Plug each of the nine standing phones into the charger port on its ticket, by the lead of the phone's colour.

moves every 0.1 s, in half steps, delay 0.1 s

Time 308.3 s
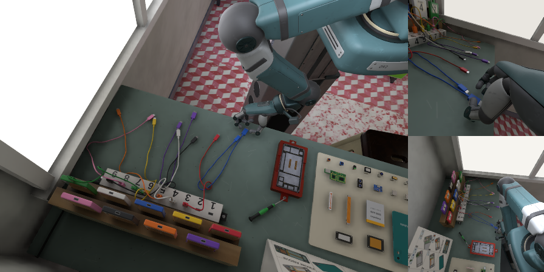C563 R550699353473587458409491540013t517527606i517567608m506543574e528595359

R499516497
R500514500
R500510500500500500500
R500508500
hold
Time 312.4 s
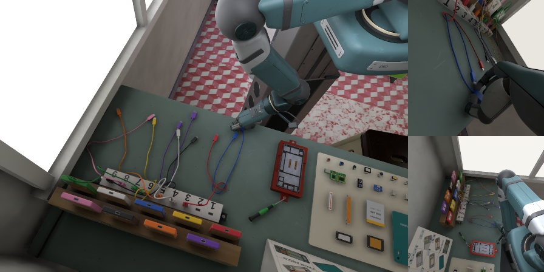C563 R548702360486598513406490468004t519533605i518560608m506543569e525585358

R500504500523472508500
R501504498524472511500
R501504498523472513500
R501504498522472515500
R500504500523474516500
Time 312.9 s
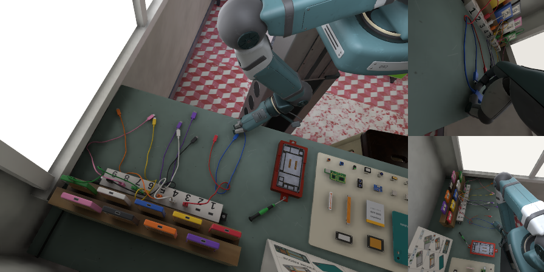C563 R548702360469591528420491441004t518533605i518560608m506543569e526589355

R500506500522474517500
R500506500521476516500
R500504500514486512500
R500504500506494506500
hold
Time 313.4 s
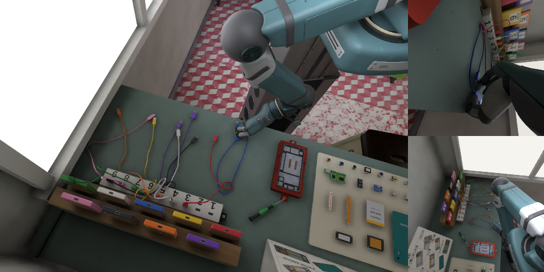C563 R547701360455583534431492428004t518533605i518560608m506543569e528594353

hold
R500502500i501498499
Ri500499500
R500500500t500498501i500502500
Rt500496500i500504500
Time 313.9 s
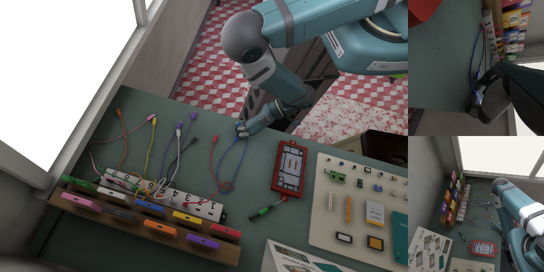C563 R547701360455583534431492428004t518533605i518560608m506543569e528594353

R498502503500502500500i500503500
R494502506
R495500504500502500500
Rt500503502i500494500m500500506
R499502502
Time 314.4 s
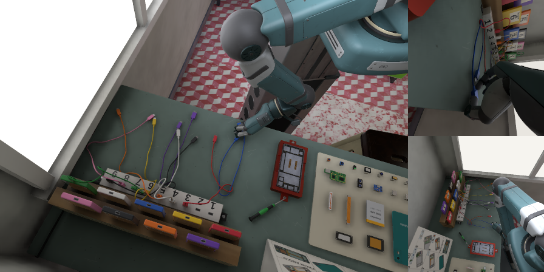C563 R547701361456583535430492429008t517530605i518563609m506543570e528593354

Ri500499499
R500504500t501500499i501499498m500501500
Rm500500497
Rt501501499i500497499
Rm500500497
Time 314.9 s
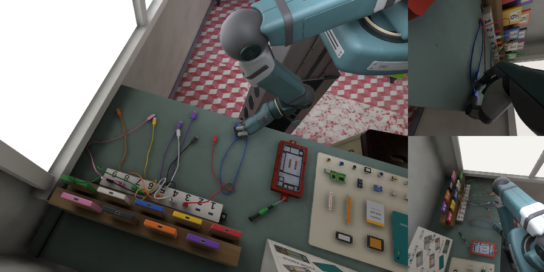C563 R547701361456583535430492429006t517531605i519560607m507544572e528594354

R500502500498502499500m500500497
R499502502491510492500
R499504502483518486500m500500498
R499504502479524484500
R499504502478526485500
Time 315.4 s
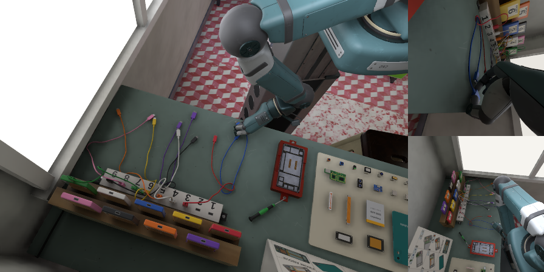C563 R547702361467589531421492439004t516533605i518560607m507544568e526590356

R500504500477526487500
R500504500479526488500
R499504502486516492500
hold
hold
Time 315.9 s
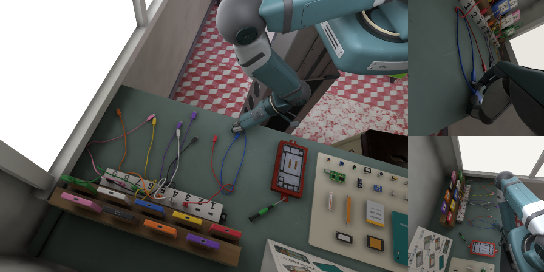C563 R547702361479595522412491454004t516533605i518560607m507544568e525586357

hold
hold
Rt503501500
Rt503504499i501495499m500500499
Rt503507497i501492497m500501498
Rm500500497
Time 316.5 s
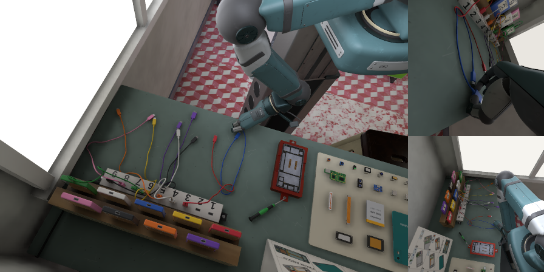C563 R547702361479595522412491454004t517533605i518560608m507544567e525586357

Rt503507497i502491497m500500497
Rm500500497
R500500500
R499478497497502501500
R497454494495504501500
R489448482485508505500t501505497i500494497m500501499
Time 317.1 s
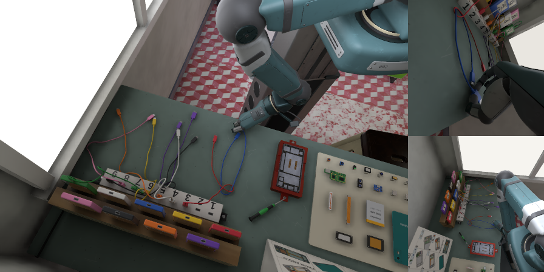C563 R547699360479595521411490455004t519533606i519559608m507544564e524582357

R484458472475514507500t500503498i499497498
R482472467470516508500t500504498i500496498
R480482466468516507500t500503498i500497499
R480486466467516506500t500504497i501496498
R480488466467514506500t500503498
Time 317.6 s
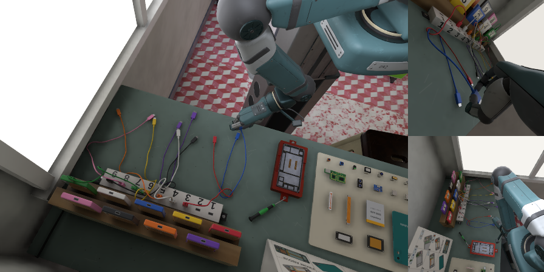C563 R543690352475597501407476471004t519533606i518560608m507545563e525578350

R482490467468514505500m500500501
R484490468468514505500
R482490467468512505500i500496499
R482492467466512504500
R482492467466512504500
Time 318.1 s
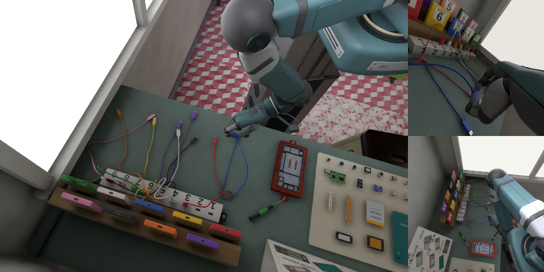C563 R537687341469591472406466494004t519533606i518560609m507545564e527580344

R484494468466510504500
R484494468467510502500
R481494469465510501500
R481494469465508501500
R484494468466508499500
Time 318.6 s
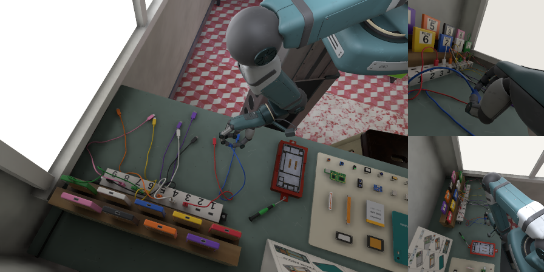C563 R532685332464579450407466512004t519533606i518560609m507545564e529583339

R483494470464508498500
R483496470464506498500
R481496469464506498500
R481496469465504496500
R484496468465504496500
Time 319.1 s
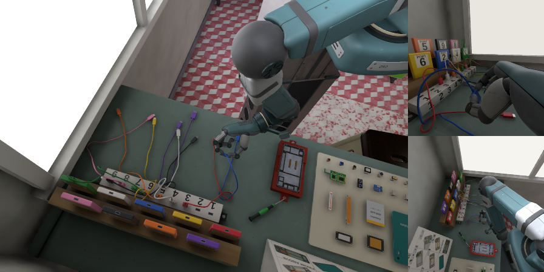C563 R528682323462560429408474528004t519533606i518560609m507545564e532586334

R483496470465504496500
R486496476471502498500
R489496482480502498500
R494498490
R498500496498500499500
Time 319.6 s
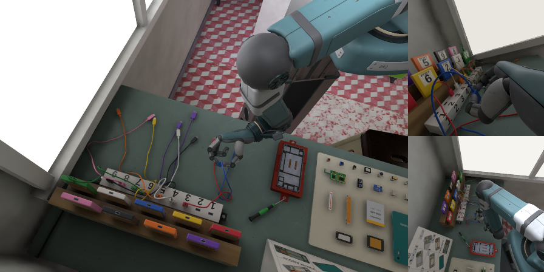C563 R524681316462542418408485535004t519533606i518560609m507545564e534588331

hold
hold
B504500500
B515500500
R501500498 B525500500
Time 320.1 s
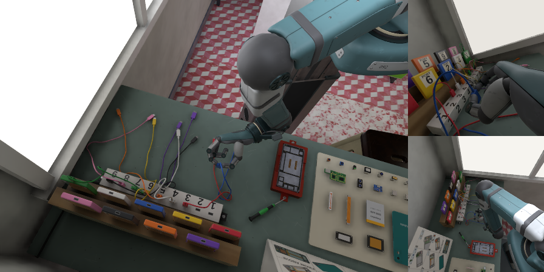C563 R524681314462541417408486535004t519533606i518560609m507545564e534588329

R503502495500500500500 B527500500
R501500498 B516500500
hold
hold
hold
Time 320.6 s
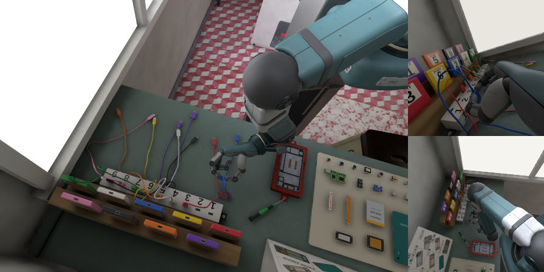C563 R525681307462541417408486536004t519533606i518560609m507545564e535588322

hold
hold
R499500502
hold
hold
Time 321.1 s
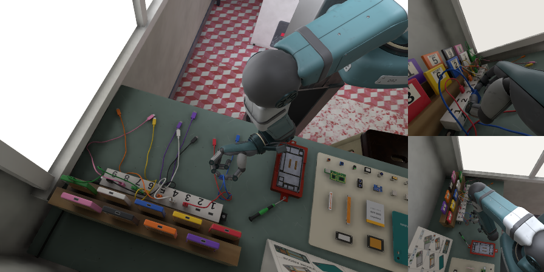C563 R525681306462541417408486535004t519533606i518560609m507545564e535588322

R488504489499498502500
R476508477495498504500t499506496i501494497
R468512468494496506500t500508495i502491496
R462516462493496508500t500509495
R459516458493496508500t501510495i502490496
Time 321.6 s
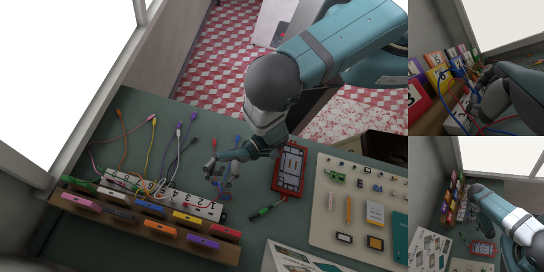C563 R518684299462535415408482534004t518533606i519560609m507545564e537589320

R460514457496496507500t501511494i502489494m500500499
R464510454497494505500t502513493i502487493
R469508453498494503500t502515492i502485492
R479506460499494502500t502516490i502483490
R487502470500496500500t502516492i502483489
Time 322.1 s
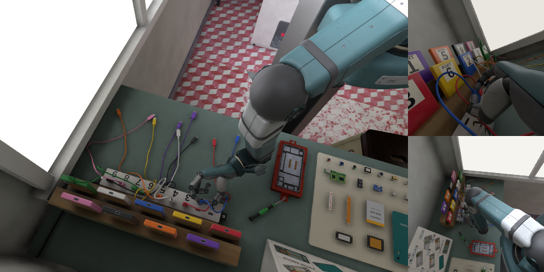C563 R510686287465532412407480529004t517534606i518559609m507545563e540591317

R493500484t502514493i503484490
Rt501510495i502488493m500500499
R500500500500500500500
hold
hold
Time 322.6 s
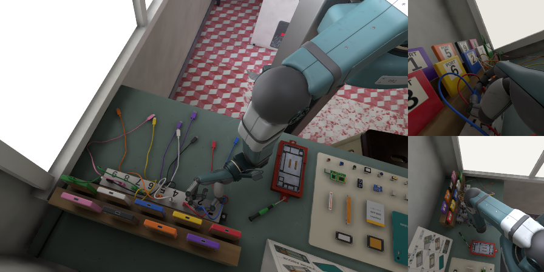C563 R509686286466532412406480529004t517533607i518559609m507545562e540591316

hold
hold
R502498501496502491500
R502496501493502484500
R502498501494502487500
hold
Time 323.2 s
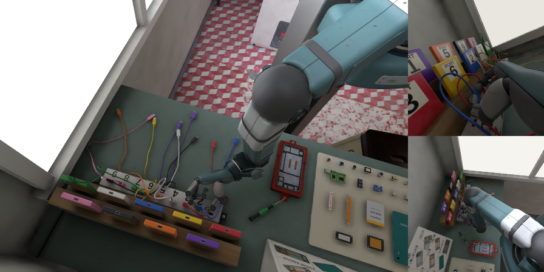C563 R510686286467531411405488530004t517533607i518559609m507545562e539589316

hold
hold
R500502500
R499504502
R499506502
R500506500
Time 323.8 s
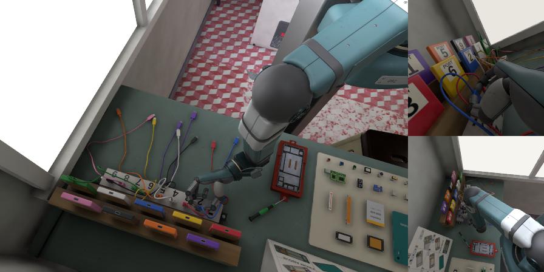C563 R510686286467531411405489531004t517533607i518559609m507545562e540589316

R500504500
R500504500
R500506500
R500508500
R500508500t501511495i502488493m500500501
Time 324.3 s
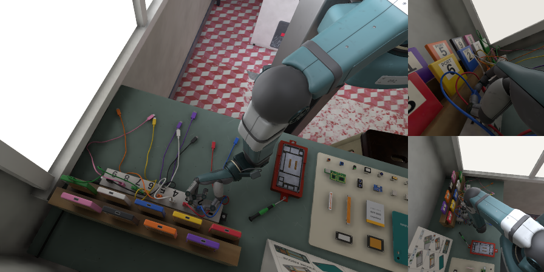C563 R509688286467531411405489531004t518533607i518559609m507545562e540591316

R502508501t501513493i503486491
R502508501t502516492i504484490
R502508501t502518490i504482489
R501508498t502519489i504481487
R501506498t502521487i505479485
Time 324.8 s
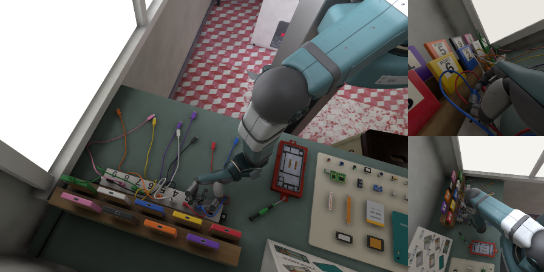C563 R510689286467531411406488531004t518533607i518559609m507545563e540592316

hold
hold
R500502500t502519489i504481487m500500501
R500500500t500512494i502489493m500499505
Rt499503499i500499498m500499506
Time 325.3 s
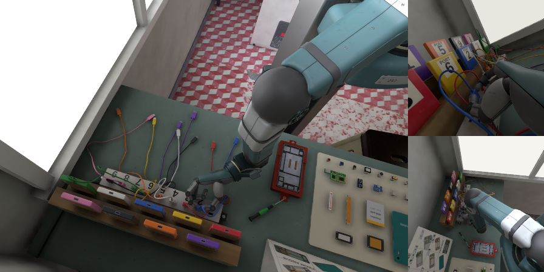C563 R510689286467531411406488531004t518533607i518559609m507545563e540592316

R500500500t499499500i500503499m500498508
Ri500503499m500498505
Ri500503499m500499504
Rt499498500i499504500
R499494497499500495500t499497500i499504500m500501502
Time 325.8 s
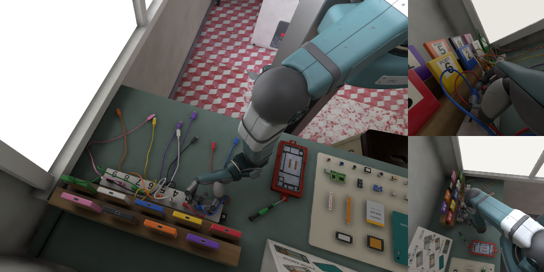C563 R510689286467531411406489531005t518532607i518562607m507542572e540591316

R499486497497502489500
R499482497496502486500t501500500
R502482497496502486500t501501500i500499500
Ri500498500
R501496498499500497500
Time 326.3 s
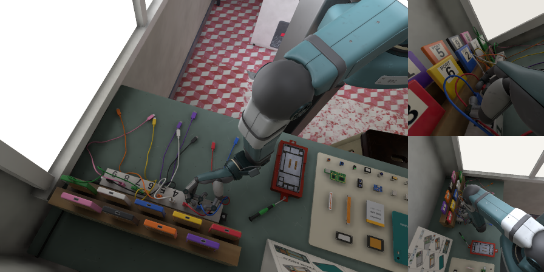C563 R510685286469532410405499532009t518530607i517565608m507543574e539585315

hold
R500500500t500504500i501495500
hold
Ri501495500
Rt500502500i501495500
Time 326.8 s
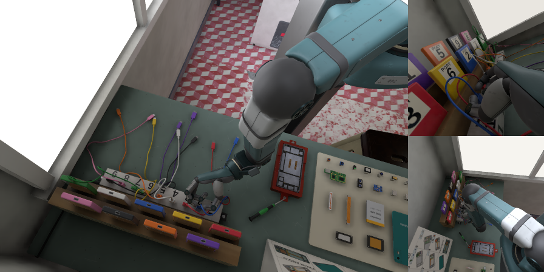C563 R510685286469532410405500532003t518533607i518560608m507543574e539585315

Rt500502500i500495500
Rt500497500i500495500
Ri500495500
Ri501495500
Ri501495499
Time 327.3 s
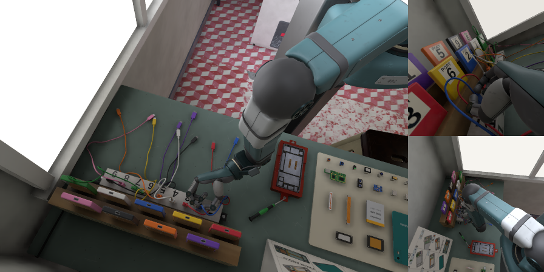C563 R510685286469532410405500532001t518532607i519552608m507543574e539585315

Rt500502499i500498499
Rt501508497i501495496m500500498
Rt501514494i502490493m500500497
R500500500t501514493i502489492m500500497
R496502500t501510495i502491494m500500497
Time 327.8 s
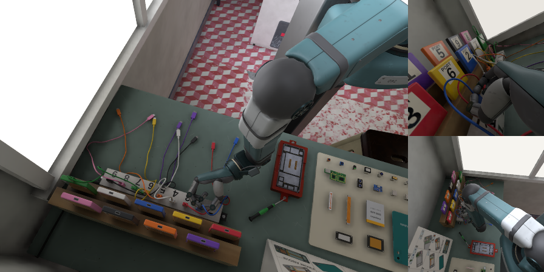C563 R510685286469532410405499532000t518536605i520550607m507543572e539585315

Rt500507497i501493496m500500497
R497506498t500504499i501496498m500500497
R497510498t500503499
R498512499i500496498m499500500
R499516502m500500501
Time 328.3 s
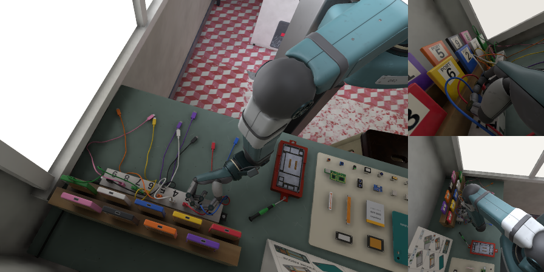C563 R509685285469532410405499532000t519536606i520550608m507543568e539585315

R500520500t499505498i500495497
R502520501
R502516501501500498500
R503516502t499506498i501493496
hold
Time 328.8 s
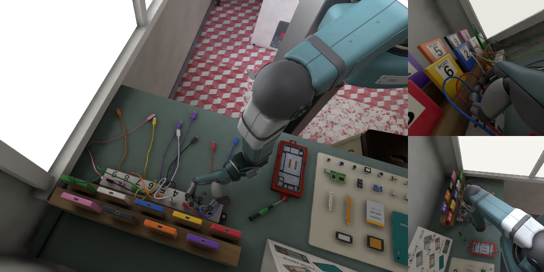C563 R508687285469531410405499532000t520536605i520551608m507543569e539587315

Rt499507497i501492495m500500499
hold
hold
R504506500
R504500500t498502499i500498497m500500503
